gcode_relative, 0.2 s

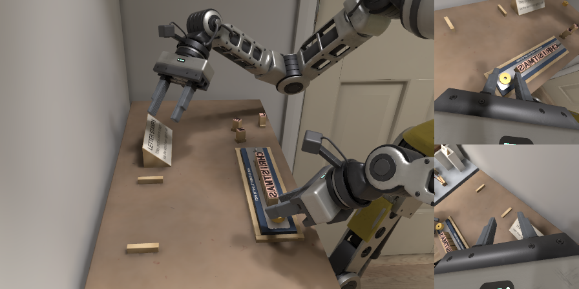R 503 -327 125, 63 40 -67, 53 -85 -1, 46. L 410 -55 51, 28 -68 -67, -92 -38 0, 33. Base. Camera 751 329 468, -42 -75 -51, -88 48 2

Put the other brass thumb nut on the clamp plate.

T1 G91 G1 X-19.4 Y-34.7 Z-7.9 A-0.3 B0.1 C-7.1 S45.9
T2 G91 G1 X1.7 Y1.7 Z20.5 A0.2 B-0.1 C-2.9 S32.7
